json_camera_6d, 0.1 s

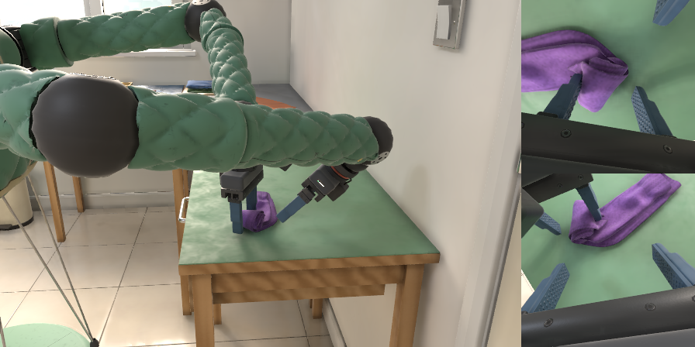R 70 64 928, -61 60 53, 43 -32 85, 106. L -33 95 938, 3 91 41, -36 39 -85, 64. Base. Camera 1220, 0 -94 -35
{"right": {"position": [0.070, 0.064, 0.928], "rotation": [-0.672, -0.738, 0.061, 0.426, -0.317, 0.847], "gripper": 0.106}, "left": {"position": [-0.033, 0.095, 0.938], "rotation": [0.933, 0.124, -0.339, -0.360, 0.391, -0.847], "gripper": 0.064}, "base": [0.000, 0.000, 0.000]}

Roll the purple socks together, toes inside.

{"right": {"position": [0.070, 0.064, 0.928], "rotation": [-0.672, -0.738, 0.062, 0.426, -0.317, 0.847], "gripper": 0.106}, "left": {"position": [-0.033, 0.095, 0.938], "rotation": [0.929, 0.130, -0.345, -0.368, 0.392, -0.843], "gripper": 0.064}, "base": [0.000, 0.000, 0.000]}
